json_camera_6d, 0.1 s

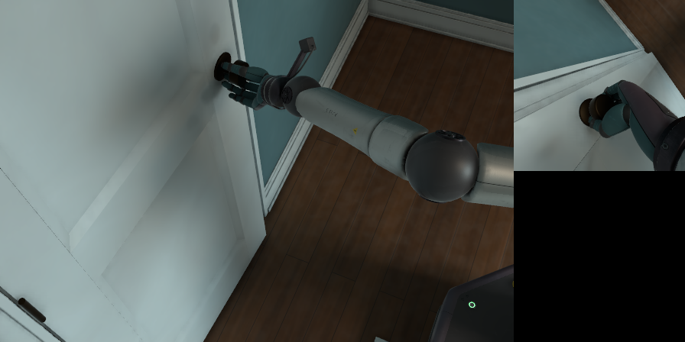R -59 -212 1324, -88 -36 31, 29 12 95, 19, tips 20 28 122, 20 68 124, 4 56 123, -12 60 122, -28 88 110. Camera 1969, -8 -52 -85
{"arm": {"position": [-0.059, -0.212, 1.324], "rotation": [0.378, -0.926, -0.001, 0.288, 0.117, 0.950], "gripper": 0.019, "thumb": [0.020, 0.028, 0.122], "index": [0.020, 0.068, 0.124], "middle": [0.004, 0.056, 0.123], "ring": [-0.012, 0.060, 0.122], "little": [-0.028, 0.088, 0.110]}}

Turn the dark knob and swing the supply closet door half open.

{"arm": {"position": [-0.016, -0.192, 1.309], "rotation": [0.467, -0.883, 0.043, 0.289, 0.198, 0.937], "gripper": 0.004, "thumb": [0.010, 0.061, 0.108], "index": [0.020, 0.046, 0.118], "middle": [0.004, 0.051, 0.121], "ring": [-0.012, 0.060, 0.122], "little": [-0.028, 0.089, 0.110]}}
